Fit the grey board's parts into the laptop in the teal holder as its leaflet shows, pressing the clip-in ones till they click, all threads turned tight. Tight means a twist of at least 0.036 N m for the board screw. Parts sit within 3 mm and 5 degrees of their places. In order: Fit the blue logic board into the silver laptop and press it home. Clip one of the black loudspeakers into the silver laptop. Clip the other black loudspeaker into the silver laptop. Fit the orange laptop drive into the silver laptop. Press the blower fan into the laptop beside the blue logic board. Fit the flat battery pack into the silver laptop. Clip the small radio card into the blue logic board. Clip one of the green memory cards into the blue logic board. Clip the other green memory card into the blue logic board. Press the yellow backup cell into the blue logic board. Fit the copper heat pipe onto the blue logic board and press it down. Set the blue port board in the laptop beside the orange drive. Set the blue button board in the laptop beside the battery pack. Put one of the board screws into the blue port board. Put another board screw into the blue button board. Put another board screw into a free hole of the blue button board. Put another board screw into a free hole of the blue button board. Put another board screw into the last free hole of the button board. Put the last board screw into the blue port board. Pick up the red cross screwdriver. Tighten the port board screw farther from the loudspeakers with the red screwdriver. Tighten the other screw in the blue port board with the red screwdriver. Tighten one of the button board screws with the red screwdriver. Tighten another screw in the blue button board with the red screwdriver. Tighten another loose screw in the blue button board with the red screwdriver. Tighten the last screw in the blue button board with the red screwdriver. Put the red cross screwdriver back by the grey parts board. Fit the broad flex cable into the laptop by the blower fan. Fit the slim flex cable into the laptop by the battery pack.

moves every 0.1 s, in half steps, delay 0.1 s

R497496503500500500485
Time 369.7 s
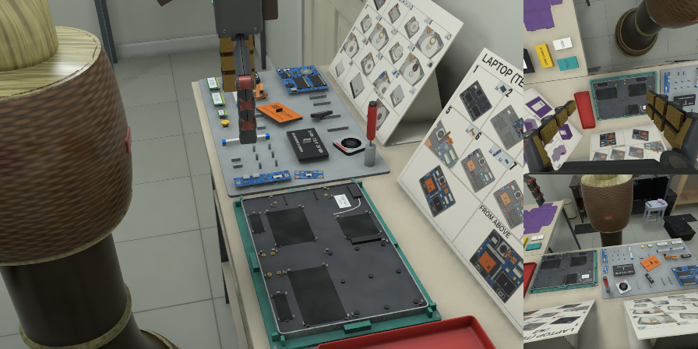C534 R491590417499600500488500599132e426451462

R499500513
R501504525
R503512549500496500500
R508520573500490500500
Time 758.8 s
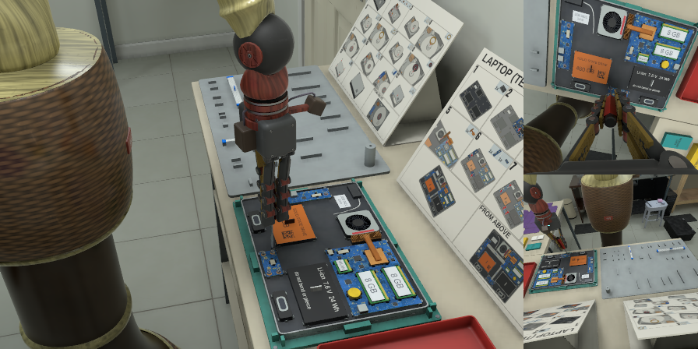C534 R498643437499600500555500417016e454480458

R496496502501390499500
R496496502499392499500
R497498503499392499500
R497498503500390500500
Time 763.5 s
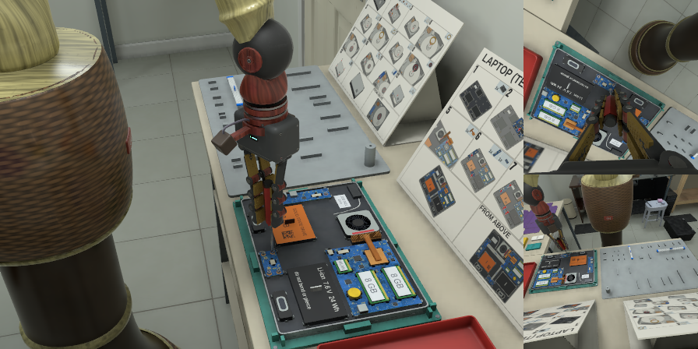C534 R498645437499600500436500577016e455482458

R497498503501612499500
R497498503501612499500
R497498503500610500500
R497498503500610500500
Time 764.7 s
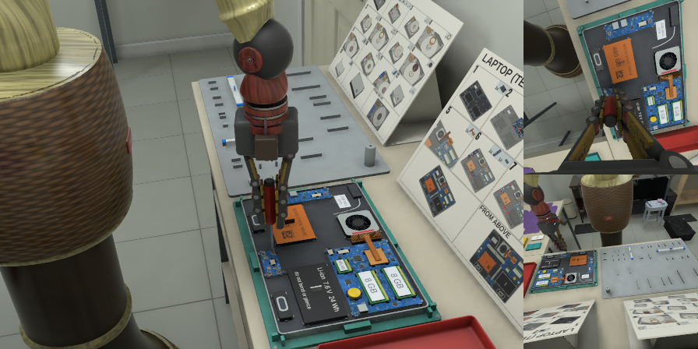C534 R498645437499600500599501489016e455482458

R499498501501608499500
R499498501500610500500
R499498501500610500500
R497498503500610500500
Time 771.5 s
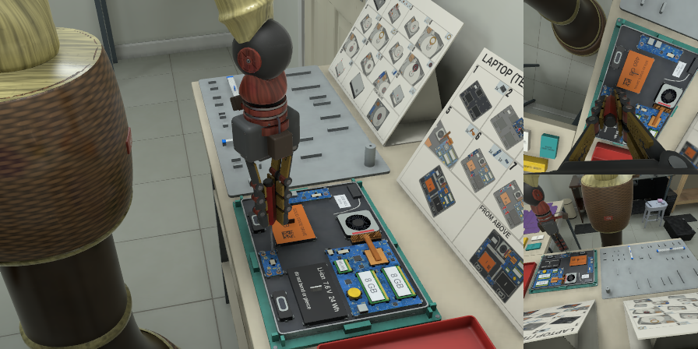C534 R498645437500600500589500547016e455482458

R499498501500610500500
R497498503500608500500
R499498501500608500500
R499498501500610500500
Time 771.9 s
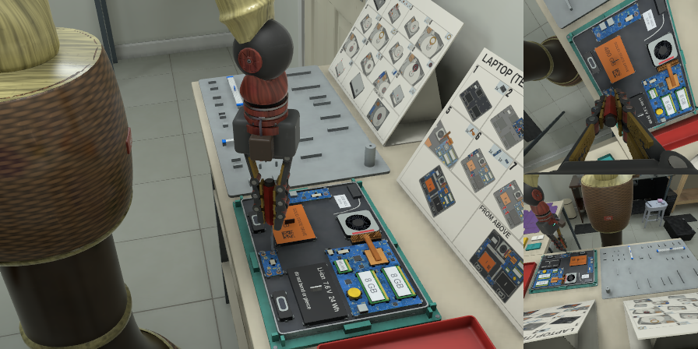C534 R498645437500600500596500471016e455482458

R499498501500610500500
R499498501500610500500
R497498503500610500500
R496498502500608500500
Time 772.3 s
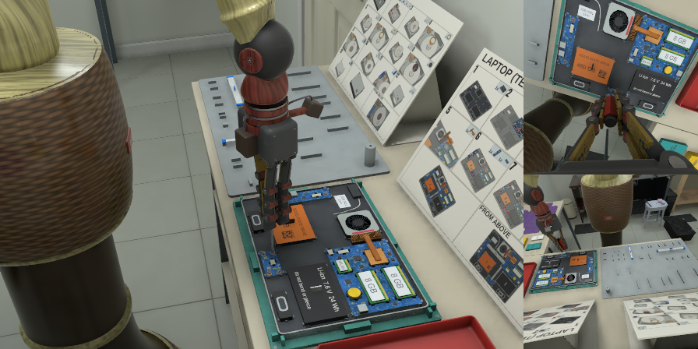C534 R498645437499600500547500411016e455482457

R496496502500602500500
R497490500500566500500
R497484503500518500500
R497484503500460500500
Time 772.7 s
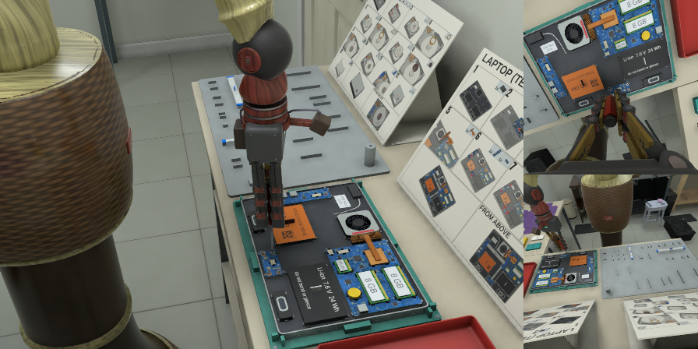C534 R498645437500600500491500400016e454482457

R499490501500416500500
R499494501500396500500
R499496501500392500500
R499496501500392500500
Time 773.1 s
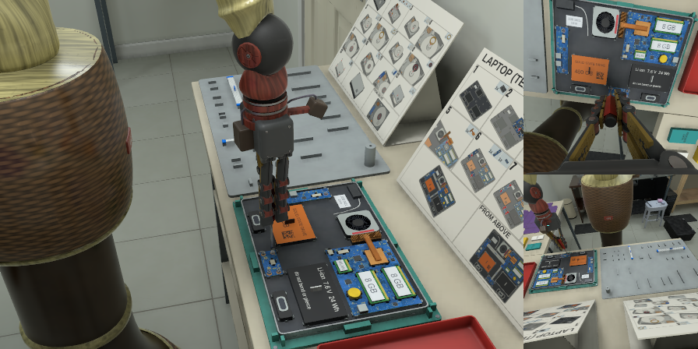C534 R498643437500600500547500412016e454480458

R497496503499390499500
R497496503499390499500
R496496502500390500500
R497496500500392500500
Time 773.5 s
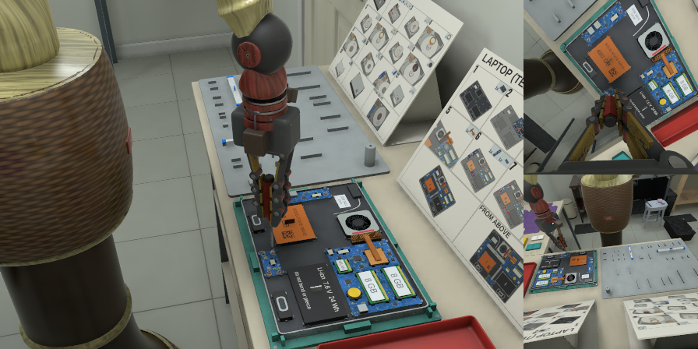C534 R498643437500600500596500471016e454480458

R497498500500392500500
R496498502500390500500
R497496503500390500500
R499496501500390500500
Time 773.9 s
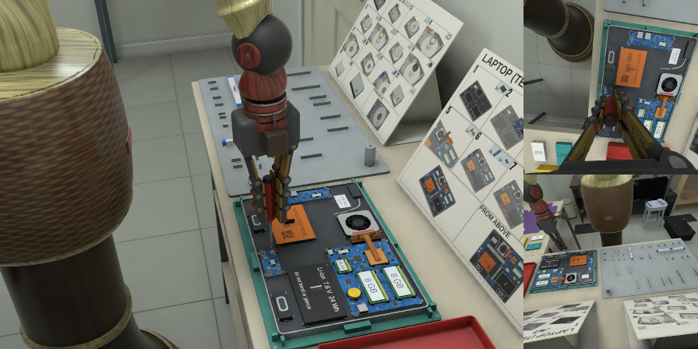C534 R498643437500600500588500547016e454480458

R497496500500390500500
R497496500499390499500
R497496500499392499500
R497496503500392500500
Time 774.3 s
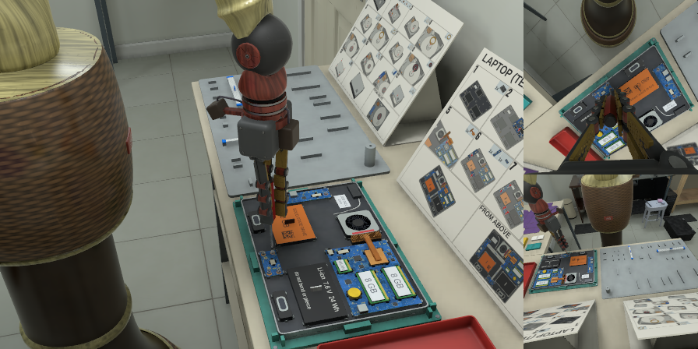C534 R498643437500600500529500596016e453480458

R499496501500390500500
R499496501500390500500
R497498500499390499500
R497498500499390499500
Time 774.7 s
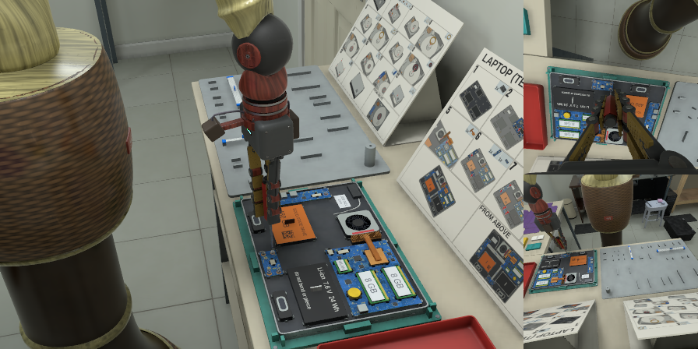C534 R498643437499600500454499589016e454480458

R499496501499390499500
R499496501500390500500
R499496501500398500500
R499496501500434500500
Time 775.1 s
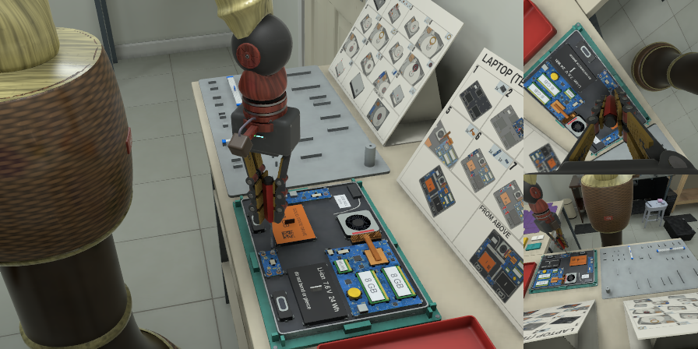C534 R498643437500600500404500530016e453481458

hold
R497496503
hold
hold
hold
